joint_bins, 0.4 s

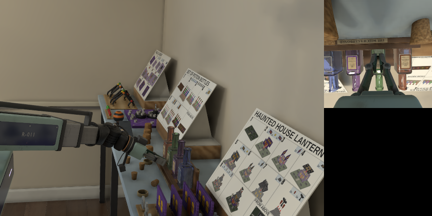R joints -46 75 68 68 -65 -44 -97, 654 411 857, 88 0 -47, 0 100 0, 7. Torso joints 633. Base. Camera 315 -989 1429, 22 94 -25, 98 -21 5

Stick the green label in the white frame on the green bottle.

129 128 129 129 128 129 127 0 128 128 128 128
